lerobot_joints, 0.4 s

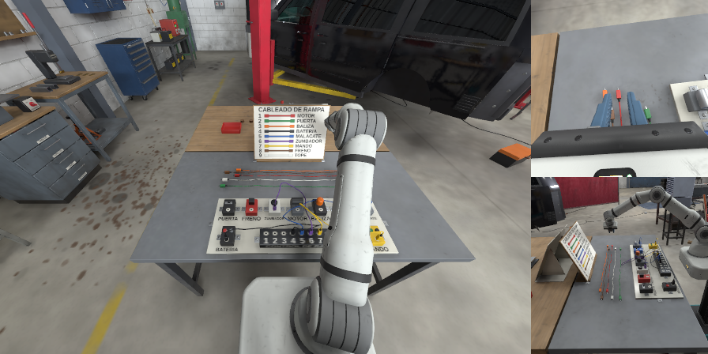R joints 13 49 71 -49 61 -76, 703 -302 1012, -3 -68 -74, -100 4 0, 24. Torso joints 528. Base. Head 0 46. Camera 5 150 1561, 70 0 -72, 0 -100 0
{"j1.pos": 13.1, "j2.pos": 49.2, "j3.pos": 71.0, "j4.pos": -49.2, "j5.pos": 61.3, "j6.pos": -75.7, "grip.pos": 22, "t1.pos": 528.1, "forward.pos": 0.0, "left.pos": 0.0, "turn_left.pos": 0.0, "pan.pos": -0.1, "tilt.pos": 45.9}

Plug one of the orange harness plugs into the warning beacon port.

{"j1.pos": 12.4, "j2.pos": 66.5, "j3.pos": 58.0, "j4.pos": -64.6, "j5.pos": 63.8, "j6.pos": -65.1, "grip.pos": 22, "t1.pos": 528.2, "forward.pos": 0.1, "left.pos": 0.0, "turn_left.pos": 0.0, "pan.pos": -0.1, "tilt.pos": 45.8}
